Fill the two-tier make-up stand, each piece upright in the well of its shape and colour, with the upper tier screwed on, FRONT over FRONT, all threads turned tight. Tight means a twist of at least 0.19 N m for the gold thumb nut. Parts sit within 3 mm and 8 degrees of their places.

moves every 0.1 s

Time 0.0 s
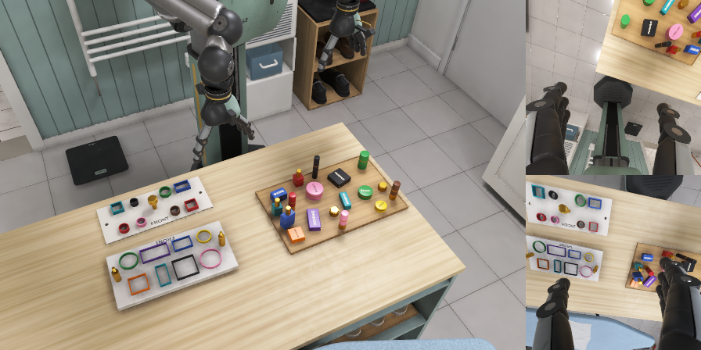C548 R474710464500600500577500563126t500425645i523574647m500574647r477574647e424627523 L556703547500600501423501436126t500576645i523426647m500426647r477426647e571619623

R500499502 L500499502
B501500504
B503500513
B506499525
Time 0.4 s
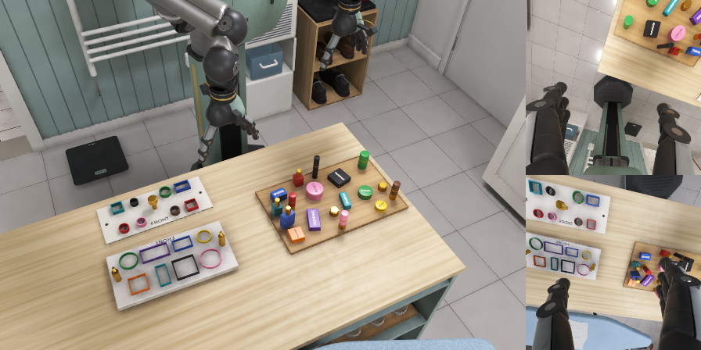C548 R479710464500600500576500565126t500425645i523574647m500574647r477574647e427627521 L558703549501600501425501434126t500576645i523426647m500426647r477426647e571619624

B509499538
B511499549
B513498558
B515498565
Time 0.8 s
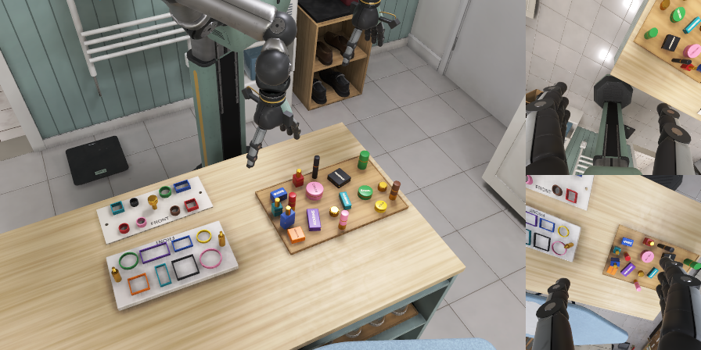C548 R509710462500600500564500577126t500425645i523574647m500574647r477574647e446627512 L574703559500600501436501423126t500576645i523426647m500426647r477426647e575619634

B517499572
B517499574
B517498573
B517498573
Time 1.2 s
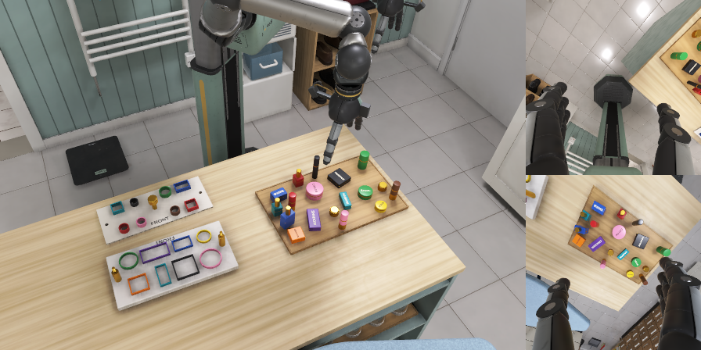C548 R552710469500600500545500589126t500425645i523574647m500574647r477574647e479627503 L594703578500600501455501411126t500576645i523426647m500426647r477426647e577619651

B516499568
B515499563
B512499554
B510499546
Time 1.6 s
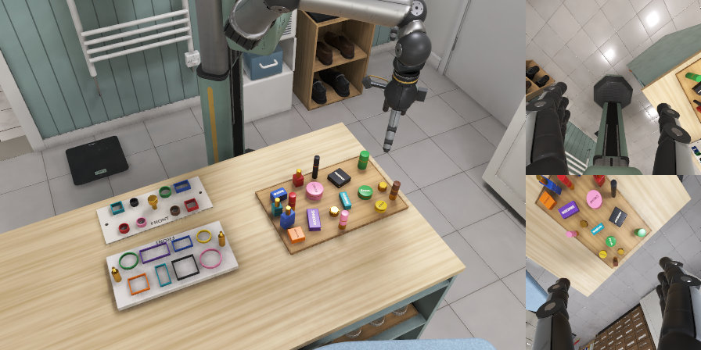C548 R585710482500600500528500596126t500425645i523574647m500574647r477574647e508627502 L606703596500600501472501404126t500576645i523426647m500426647r477426647e576619666

B508499534
B505499521
B502500509
hold
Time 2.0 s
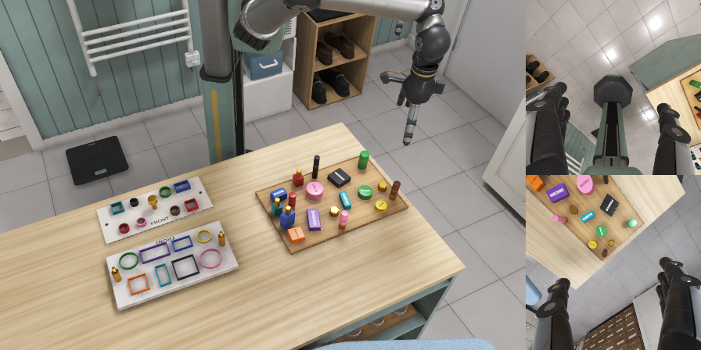C548 R594710486500600500523500597126t500425645i523574647m500574647r477574647e519627503 L609703602500600501477501403126t500576645i523426647m500426647r477426647e575619671

hold
hold
hold
hold
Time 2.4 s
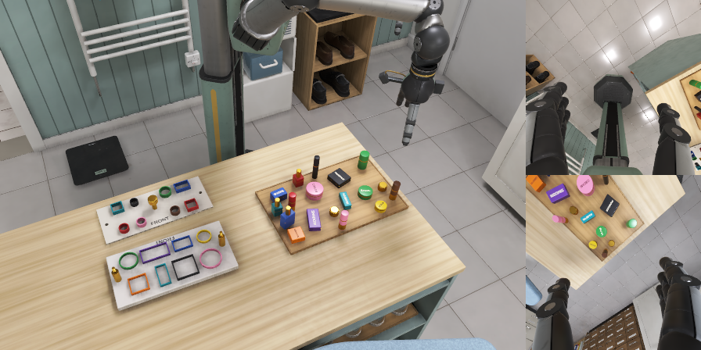C548 R594710486500600500523500597126t500425645i523574647m500574647r477574647e519627503 L608703602500600501477501403126t500576645i523426647m500426647r477426647e575619671

R495510500500499500500t500503500i500497500m500497500r500497500
R489522498500498500500t500507500i500493500m500493500r500493500
R484532495500497500500t500510500i500490500m500490500r500490500
R481539494500496500500t500511500i500490500m500490500r500490500
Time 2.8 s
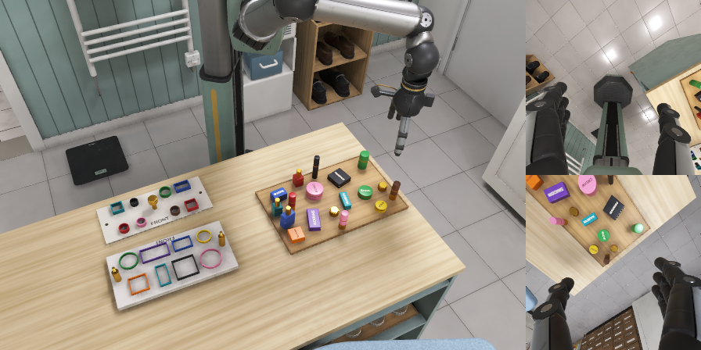C548 R589721484500600500520500598115t500432646i523565647m500565647r477565647e516631498 L608703602500600501477501403126t500576645i523426647m500426647r477426647e575619671

R481542495500496500500t500509499i500490499m500490499r500490499
R481543495500496500500t500507500i500489500m500489500r500489500
R481543495500496500500t500506500i500489500m500489500r500489500
R482544495499496499500t500506500i500489500m500489500r500489500
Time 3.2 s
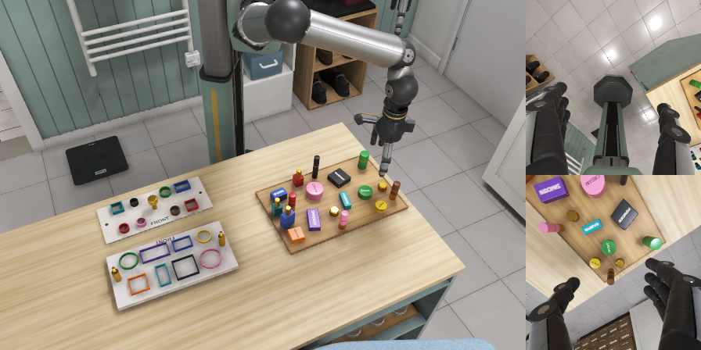C548 R581741482500600500514500599094t500441646i523552647m500552647r477552647e511640490 L609703602500600501477501403126t500576645i523426647m500426647r477426647e575619671

R485544496499497499500t500507500i500489500m500489500r500489500
R486545497500498500500t500508500i500489500m500489500r500489500
R491541498500498500500t500509499i500488500m500488500r500488500
R495536499t500509499i500489500m500489500r500489500
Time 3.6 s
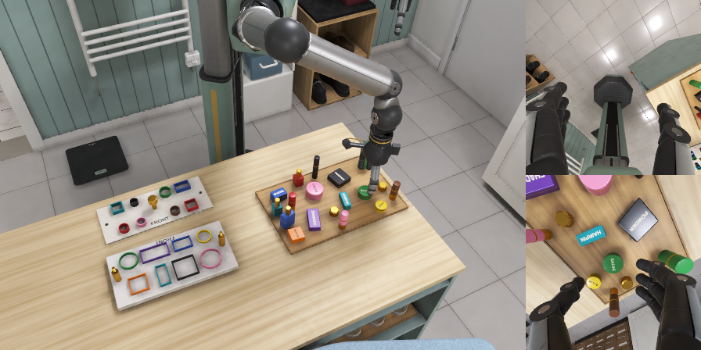C548 R577760480500600500510500599072t500449645i523539647m500539647r477539647e511648485 L608703602500600501477501403126t500576645i523426647m500426647r477426647e575619671

R497526500t500510500i500495500m500495500r500495500
R498516501t500510500i500496500m500496500r500496500
R499507502t500510500
R499501501t500506500i500499500m500499500r500499500
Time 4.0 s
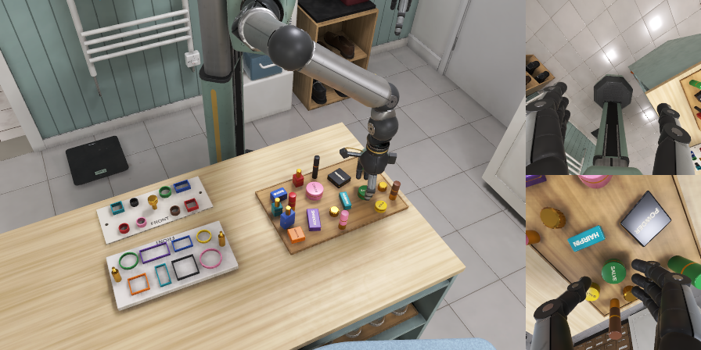C548 R576767480500600500510500599057t500459645i523534647m500534647r477534647e513652483 L609703602500600501477501403126t500576645i523426647m500426647r477426647e575619671

Rt500507499i500494499m500494499r500494499
Rt500501500i500499500m500499500r500499500
Rt500503500
Rt500502500
R499498502
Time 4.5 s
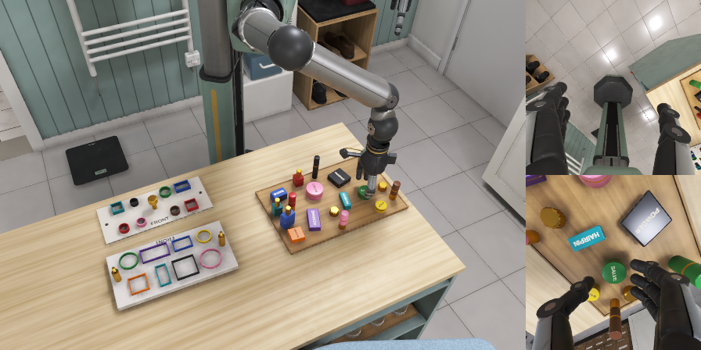C548 R576767480500600500510500599052t500463645i523533647m500533647r477533647e513652483 L609703602500600501477501403126t500576645i523426647m500426647r477426647e575619671

R499497503t500502500
hold
hold
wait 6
R499507501
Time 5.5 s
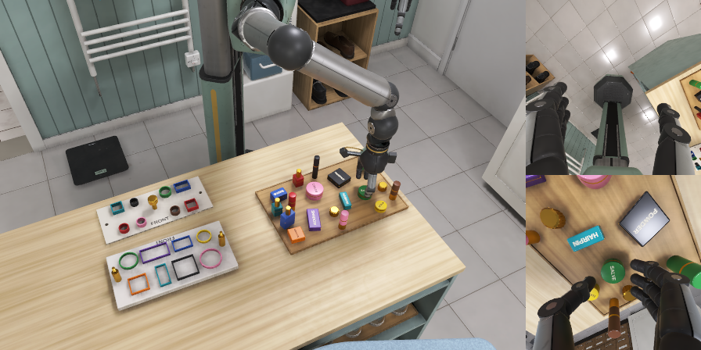C548 R576767480500600500510500599050t500465645i523533647m500533647r477533647e513652483 L608703602500600501477501403126t500576645i523426647m500426647r477426647e575619671

R499514501
R499515501499500500500
R499511501
R499505502
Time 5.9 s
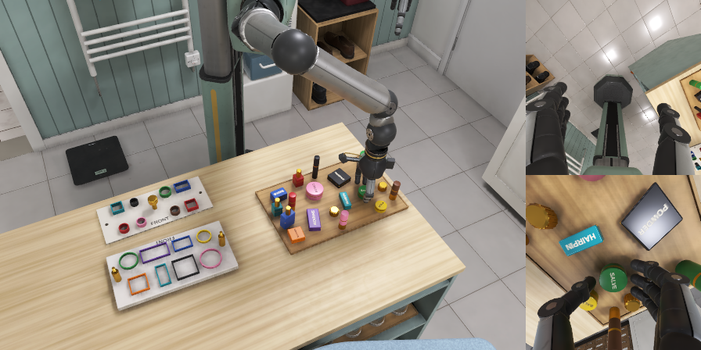C548 R576773480500600499510501599050t500465645i523533647m500533647r477533647e516655483 L609703602500600501477501403126t500576645i523426647m500426647r477426647e575619671

hold
R499499502
hold
Rt500502500i500498500m500498500r500498500
Rt500505500i500494500m500494500r500494500
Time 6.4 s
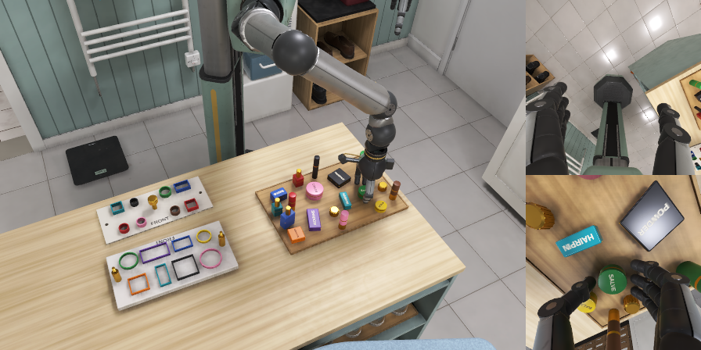C548 R576774480500600499510501599050t500465645i523533647m500533647r477533647e516655483 L608703602500600501477501403126t500576645i523426647m500426647r477426647e575619671

Rt500509500i500491500m500491500r500491500
Rt500511500i500489500m500489500r500489500
Rt500502500i500499500m500499500r500499500
Rt500505499i500499499m500497499r500499499
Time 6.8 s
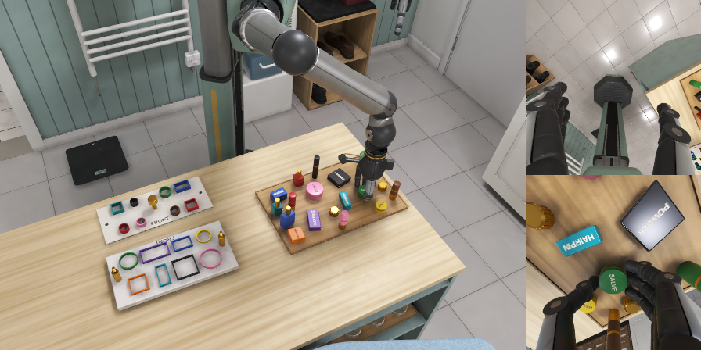C548 R576774480500600499510501599038t500471645i523524647m500527647r477524647e516655483 L608703602500600501477501403126t500576645i523426647m500426647r477426647e575619671

Rt500509497i500498499m500494498r500498499
Rt500512496i500495498m500492497r500495498
Ri500496499r500496499
Rt500511497i500495499m500488497r500495499
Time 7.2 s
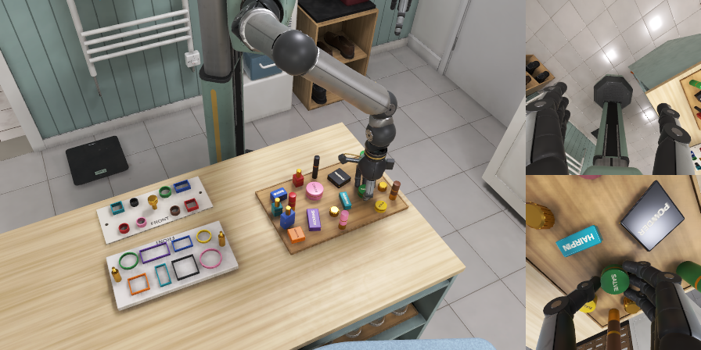C548 R576774480500600499510501599037t500474644i523521645m500529647r477521645e516655483 L609703602500600501477501403126t500576645i523426647m500426647r477426647e575619671

R499496501m500486498
R499484501t500509498m500486497
R498471500m500484497
R492459499t500510498i500498500m500484496r500497500
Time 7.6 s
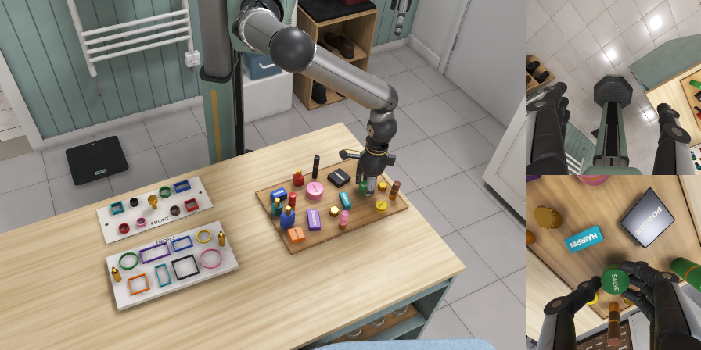C548 R576767480500600499510501599037t500475644i523519645m500529647r477519645e513652483 L609703602500600501477501403126t500576645i523426647m500426647r477426647e575619671

R484453496500502500500
R473457492500504500500
R462466487500505500500e455501495
R454481484500506500500e452510494
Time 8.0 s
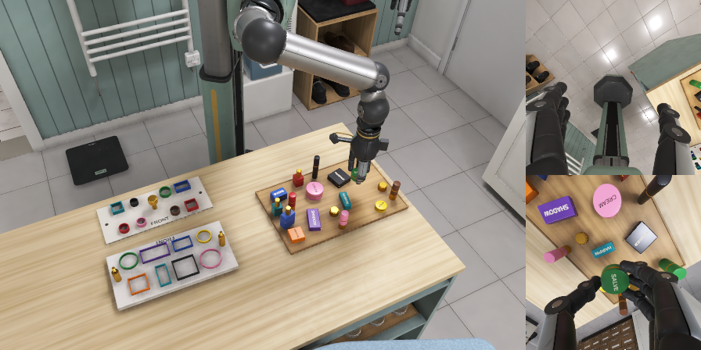C548 R565749476501600499515501599036t500474645i523518645m500528647r477518646e495649482 L608703602500600501477501403126t500576645i523426647m500426647r477426647e575619671

R452493484500507501500e458503500
R450499484500507501500e463491508
R448501484500507501500e463489511
R448501484500507501500e465492512
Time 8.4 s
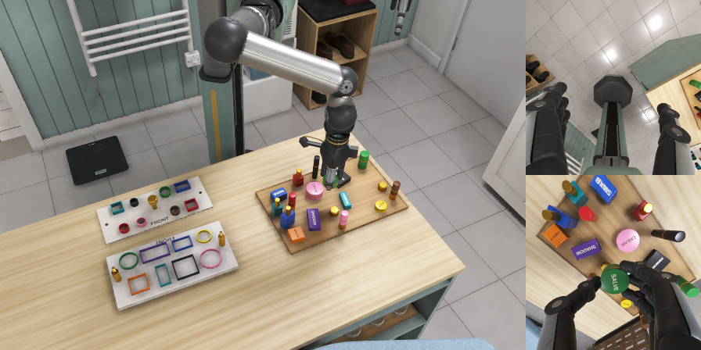C548 R544748468501600500525500597036t500474645i523518645m500528647r477518646e475648485 L609703602500600501477501403126t500576645i523426647m500426647r477426647e575619671

R449502484500507501500e469489515
R448503483500507501500
R447503482500507500500
R449503483500507500500
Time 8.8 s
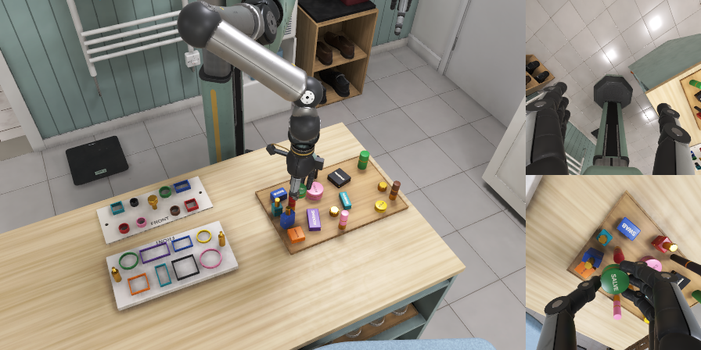C548 R521750460500600500535500594036t500474645i523518645m500528647r477518646e461642492 L608703602500600501477501403126t500576645i523426647m500426647r477426647e575619671

R449502484500507500500
R450502484499507500500
R449502483499507501500
R449502483500506501500
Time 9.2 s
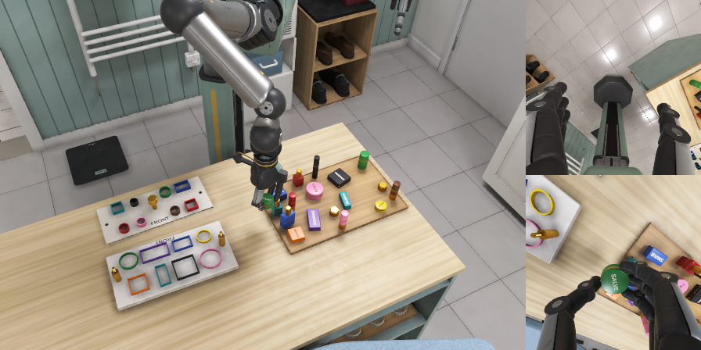C548 R498751452500600499545500589036t500474645i523518645m500528647r477518646e453639499 L608703602500600501477501403126t500576645i523426647m500426647r477426647e575619671

R450502483500506500500
R450503483500507500500
R450503483500507500500
R449502483499507500500
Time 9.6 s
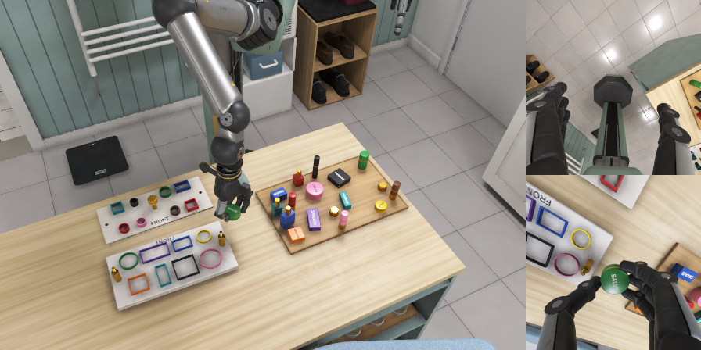C548 R476753444500600500554500584036t500474645i523518645m500528647r477518646e448639503 L608703602500600501477501403126t500576645i523426647m500426647r477426647e575619671

R450502483499507500500
R449502483500507500500
R450502483500507500500
R449502483499507501500
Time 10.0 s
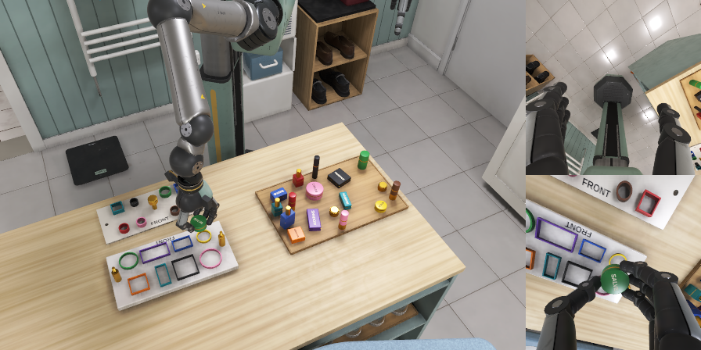C548 R454754436501600500563499578036t500474645i523518645m500528647r477518646e445642502 L608703602500600501477501403126t500576645i523426647m500426647r477426647e575619671

R449502483499507501500
R450502484500507500500
R450503483500507500500
R450503483499507500500
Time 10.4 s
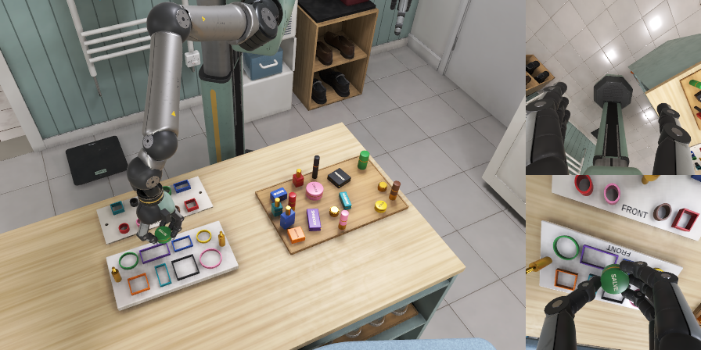C548 R431756428500600500571499571036t500474645i523518645m500528647r477518646e445649498 L608703602500600501477501403126t500576645i523426647m500426647r477426647e575619671

R451503483499506500500
R457511486500506501500
R465519489499505501500
R480521494
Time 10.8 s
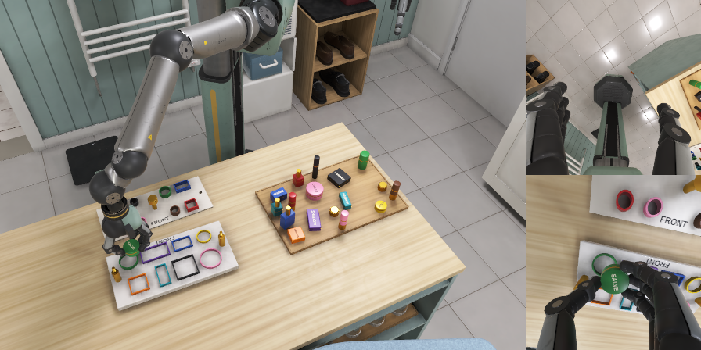C548 R412761421501600500577500564036t500474645i523518645m500528647r477518646e445663492 L608703602500600501477501403126t500576645i523426647m500426647r477426647e575619671

R493518498
R499511501
R500504502
hold
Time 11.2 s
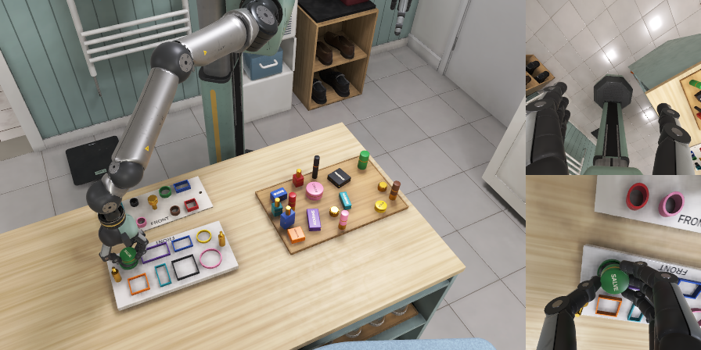C548 R411767420500600499577500564036t500474645i523518645m500528647r477518646e445668490 L609703602500600501477501403126t500576645i523426647m500426647r477426647e575619671

hold
hold
hold
hold
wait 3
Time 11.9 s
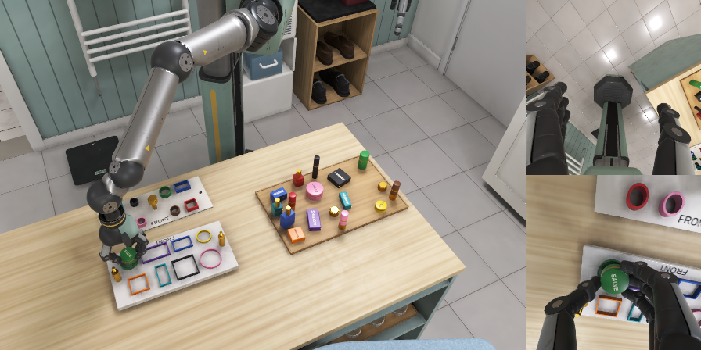C548 R411767420500600499577501564036t500474645i523518645m500528647r477518646e445668490 L608703602500600501477501403126t500576645i523426647m500426647r477426647e575619671

R498500500502501499500
R496501498503501499500
R498501498502500499500
R499501500
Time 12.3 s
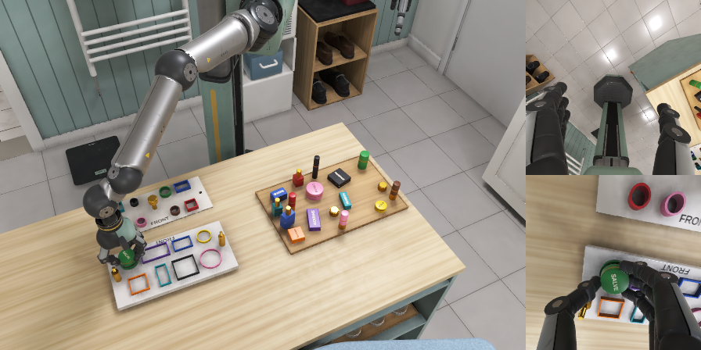C548 R410768419501600503577497563036t500474645i523518645m500528647r477518646e447672488 L608703602500600501477501403126t500576645i523426647m500426647r477426647e575619671

R500501501
R499501502
R499502502
R500503502
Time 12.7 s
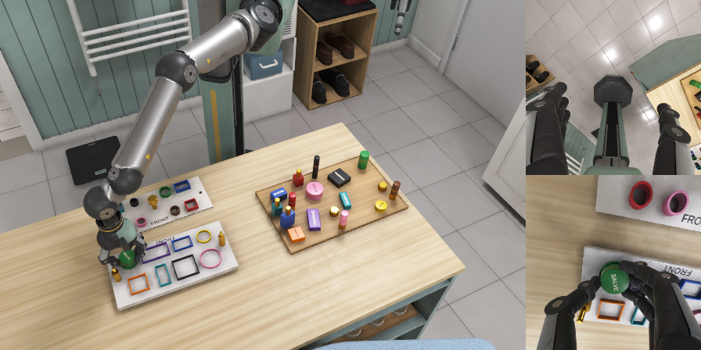C548 R410769419501600502577498563036t500474645i523518645m500528647r477518646e447673488 L608703602500600501477501403126t500576645i523426647m500426647r477426647e575619671

R500502501
hold
hold
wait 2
Rt500509498m500487497r500498499
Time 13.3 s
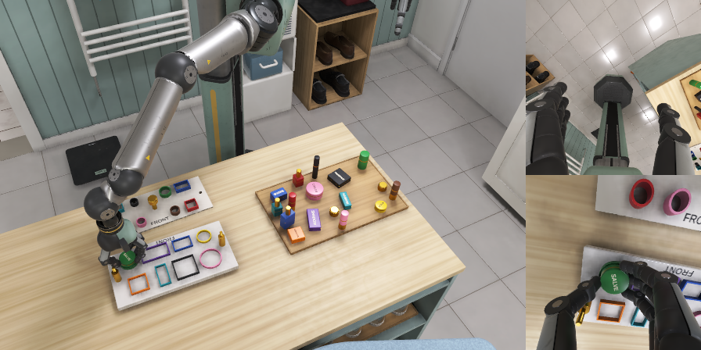C548 R410770419501600502577498563036t500474645i523518645m500528647r477518646e447673488 L608703602500600501477501403126t500576645i523426647m500426647r477426647e575619671

Rt500504499m500494499r500499499
Rt500499500i500501500m500501500r500501500
hold
Rt500499500m500501500r500501500
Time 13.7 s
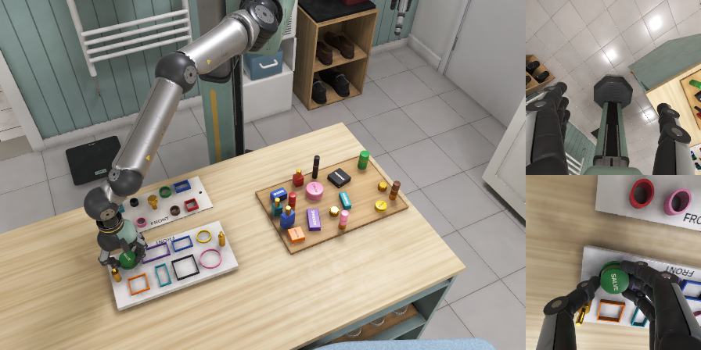C548 R410770419501600502577498563040t500473645i523518645m500530647r477519645e447673488 L608703602500600501477501403126t500576645i523426647m500426647r477426647e575619671

Rt500499500i500502500m500501500r500502500
Rt500498500i500503500m500502500r500503500
Rt500494500i500508501m500506500r500508501
Rt500492500i500512501m500506499r500512501
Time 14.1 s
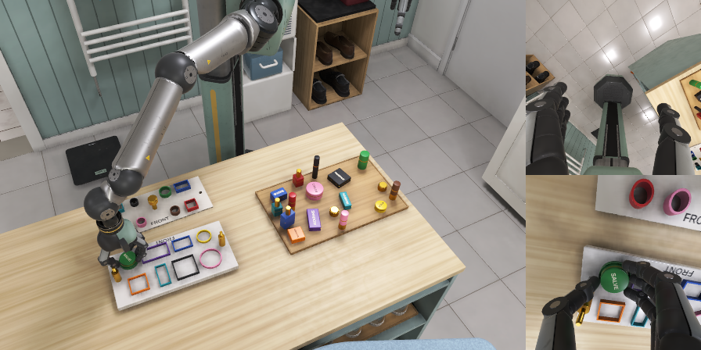C548 R410770419501600502577498563046t500470645i523523646m500533647r477524646e447673488 L608703602500600501477501403126t500576645i523426647m500426647r477426647e575619671

Rt500494500i500511501m500504499r500511501
Ri500508500m500501499
Ri500504500m500498500
R500498502r500502500
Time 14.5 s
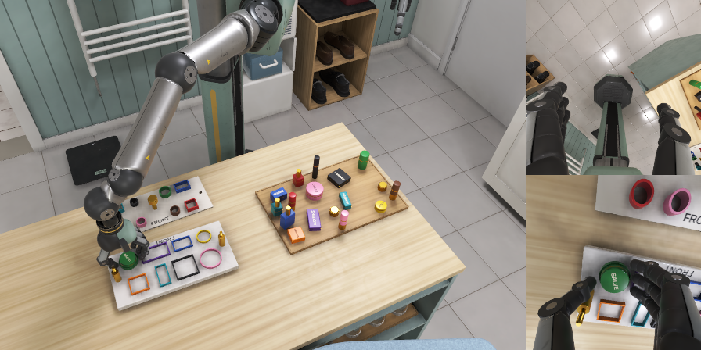C548 R410769419501600502577498563052t500465645i523532646m500535647r477532647e447673488 L608703602500600501477501403126t500576645i523426647m500426647r477426647e575619671

R502489503
R505478505
R519480514500501500500i500501500
R536489523500502500500
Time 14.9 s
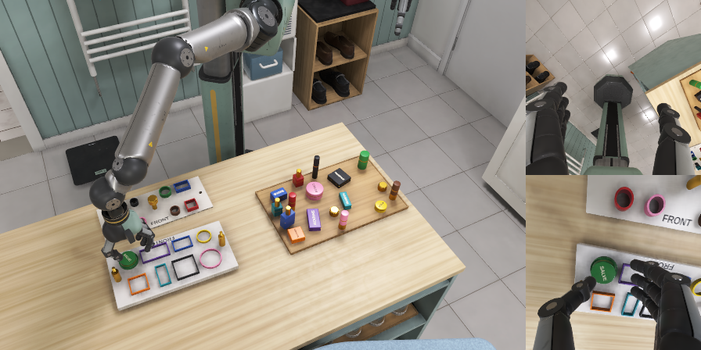C548 R416763423501600502578498562051t500465645i523533646m500534647r477533647e446664491 L608703602500600501477501403126t500576645i523426647m500426647r477426647e575619671

R546493527500502500500
R547494528500502500500
R546495528500502500500
R546496527500502499500
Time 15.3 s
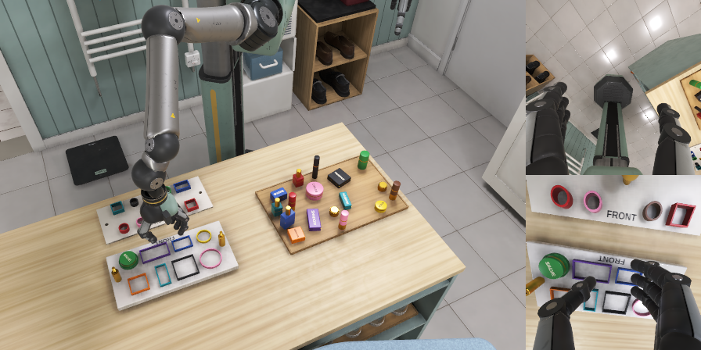C548 R437761434500600501580499560051t500465645i523533646m500534647r477533647e441650500 L609703602500600501477501403126t500576645i523426647m500426647r477426647e575619671

R546496527500502499500
R545495527500503500500
R545495527500503500500e494496508
R546496528
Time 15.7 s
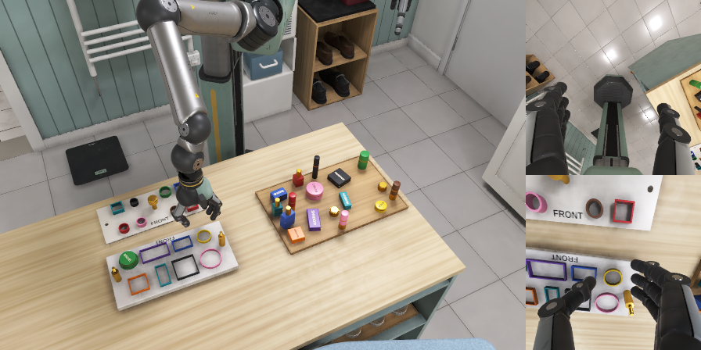C548 R458759446500600500582500557051t500465645i523533646m500534647r477533647e438646506 L609703602500600501477501403126t500576645i523426647m500426647r477426647e575619671

R545496527500502500500
R545495527500503500500
R546495527
R545495527500502500500
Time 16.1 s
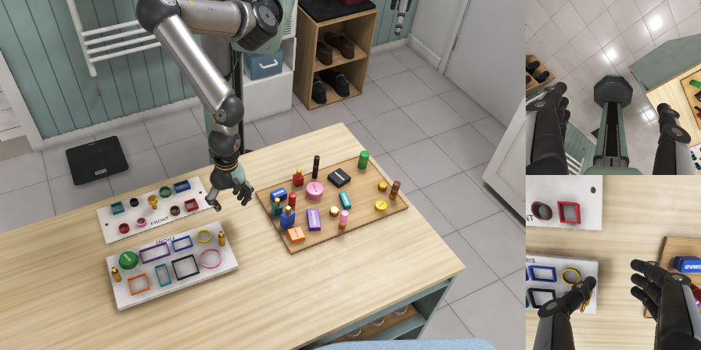C548 R478758458500600500584500554051t500465645i523533646m500534647r477533647e438645507 L608703602500600501477501403126t500576645i523426647m500426647r477426647e575619671

R544496527500503500500
R546496527
R546495527500502500500
R545496526500503500500
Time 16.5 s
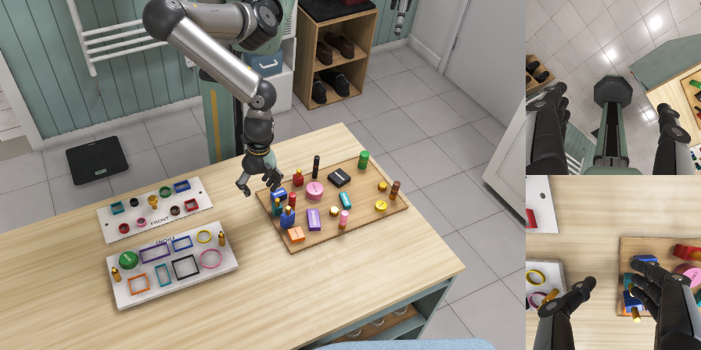C548 R499756469499600499586501550051t500465645i523533646m500534647r477533647e442646502 L608703602500600501477501403126t500576645i523426647m500426647r477426647e575619671

R540504524
R532514520500501500500
R519519512500501500500
R508519505
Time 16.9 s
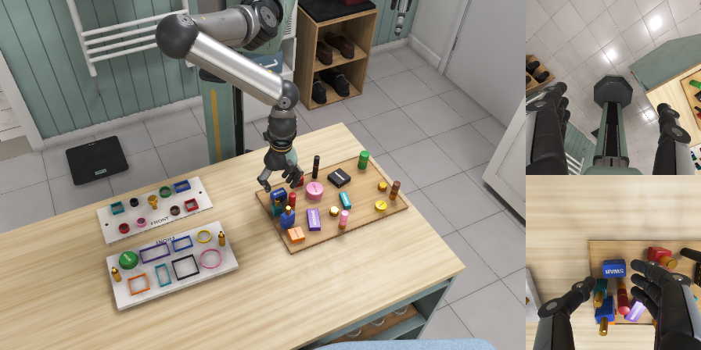C548 R511763476499600500587501549051t500465645i523533646m500534647r477533647e449652493 L609703602500600501477501403126t500576645i523426647m500426647r477426647e575619671

R500511502
hold
hold
hold
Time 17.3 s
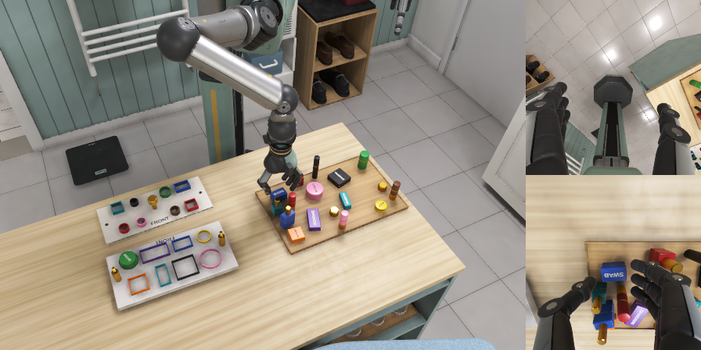C548 R511765476499600500587501549051t500465645i523533646m500534647r477533647e450653492 L608703602500600501477501403126t500576645i523426647m500426647r477426647e575619671

hold
R500499500
hold
hold
hold
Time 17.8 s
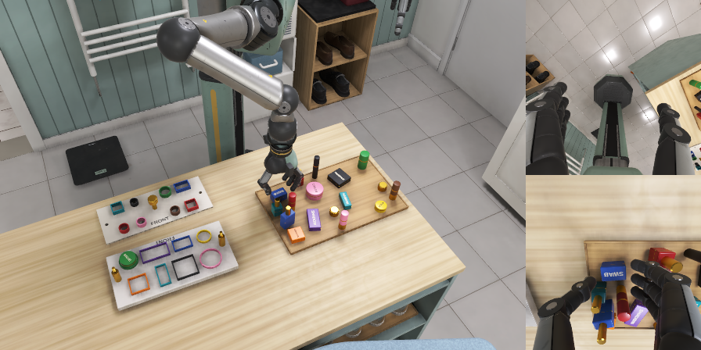C548 R511765476499600500587501549051t500465645i523533646m500534647r477533647e450653492 L608703602500600501477501403126t500576645i523426647m500426647r477426647e575619671

R500508501t500499500r500501500
R501516500
R500517500
R499513500
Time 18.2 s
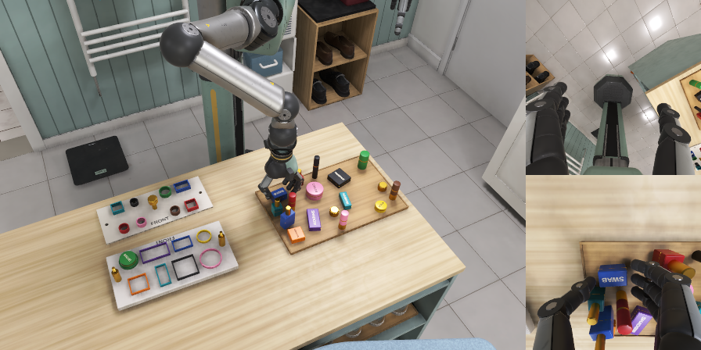C548 R512770476499600500587501549051t500465645i523533646m500534647r477534647e452656490 L609703602500600501477501403126t500576645i523426647m500426647r477426647e575619671

R499507501
hold
hold
hold
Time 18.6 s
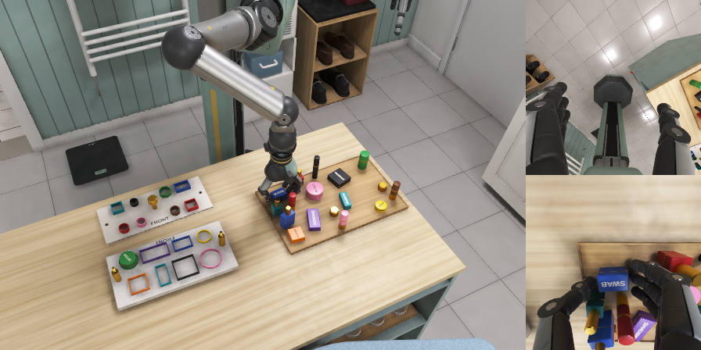C548 R511772476499600500587501549051t500465645i523533646m500534647r477534647e453656489 L608703602500600501477501403126t500576645i523426647m500426647r477426647e575619671

Rt500502500i500499500m500498500r500498500
Rt500505500i500496500m500495500r500495500
Rm500495500
Rt500505500i500496500m500495500r500495500
Rt500505500i500496500m500496500r500495500
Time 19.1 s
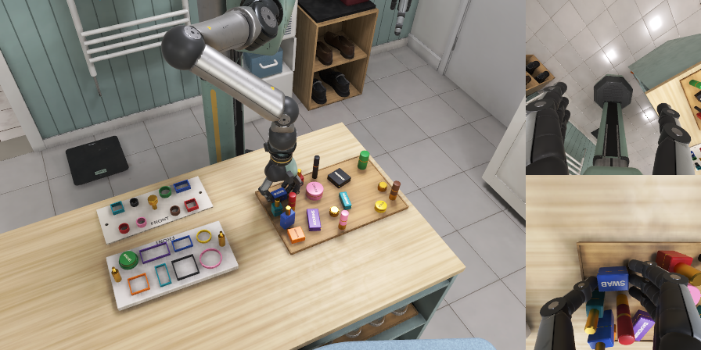C548 R511772476499600500587501549043t500468645i523530646m500529647r477530647e453656489 L608703602500600501477501403126t500576645i523426647m500426647r477426647e575619671

Rt500503500i500499500m500498500r500499500
Rt500507498i500498500m500496499r500497499
Rt500511497i500496499m500493498r500496499
Rt500512497i500495499m500492498r500495499
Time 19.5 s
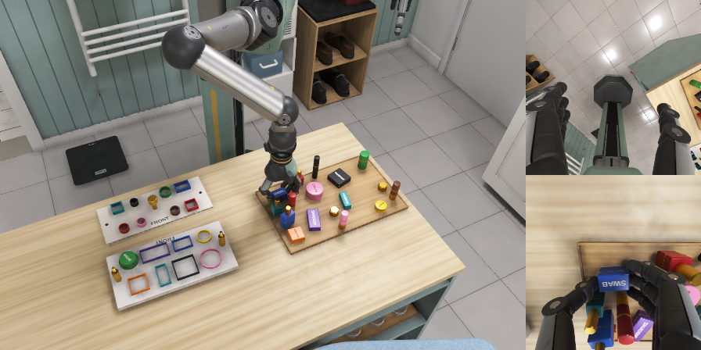C548 R511772476499600500587501549040t500472644i523527646m500529647r477526646e453656489 L608703602500600501477501403126t500576645i523426647m500426647r477426647e575619671

Rt500512497i500494499m500489498r500495499
R499497501m500487497r500496499
R499485501t500508498m500489498e493499504
R497471499500501499500t500506499i500500501m500490498r500499500e488492511
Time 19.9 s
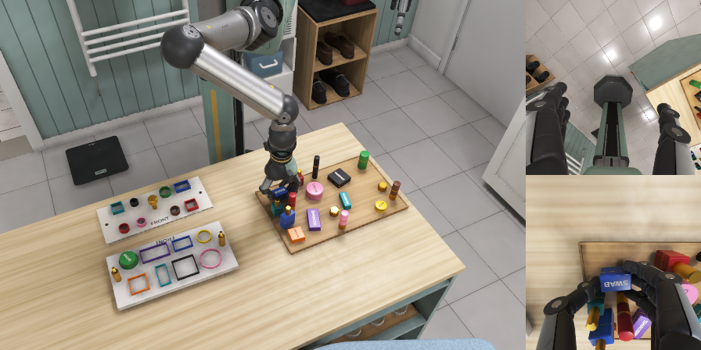C548 R511770475499600500587501549039t500474644i523522645m500531647r477521645e451656490 L609703602500600501477501403126t500576645i523426647m500426647r477426647e575619671

R488461494t500503500i500501501r500501501
R477459489499501499500t500502500i500502501m500492499r500503501
R466473482499502499500t500502500i500502500
R458489475499502498500t500501500i500503500m500493499r500503501
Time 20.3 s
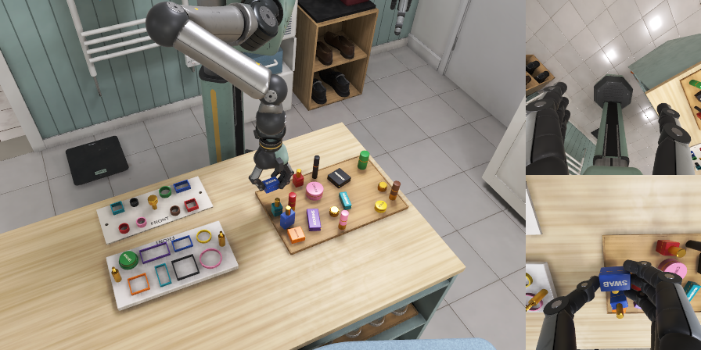C548 R502755470501600499588500547040t500473645i523523646m500530647r477523646e442647501 L608703602500600501477501403126t500576645i523426647m500426647r477426647e575619671

R455500472499502498500m500494499
R453505472499502498500
R454507473499502498500t500501499r500501500
R453507473499502499500t500502499
